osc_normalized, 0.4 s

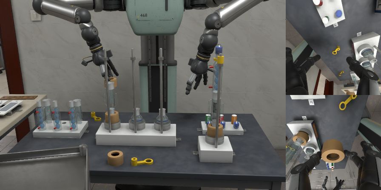R 371 -202 231, -2 34 -94, -100 -5 1, 54, tips 0 -38 145, 23 78 145, 0 34 146, -23 84 143. L 394 183 195, -13 -27 -95, 90 -44 1, 69, tips 0 44 145, 23 -102 129, 0 -43 147, -23 -100 131. Base. Camera 1784 105 611, -95 -10 -31, -10 99 -3

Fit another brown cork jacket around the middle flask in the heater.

[0.213, 0.222, 0.179, -0.002, 0.003, -0.445, 0.39, 0.000, 0.000, 0.000, 0.000, 0.000, 0.000, 0.000, 0.000, 0.000, 0.000, 0.000, 0.000, 0.065, 0.196, 0.040, 0.012, -0.007, -0.090, -0.11, 0.000, 0.000, 0.000, 0.000, 0.000, 0.000, 0.000, 0.000, 0.000, 0.000, 0.000, 0.000, 0.000, 0.000, 0.000]
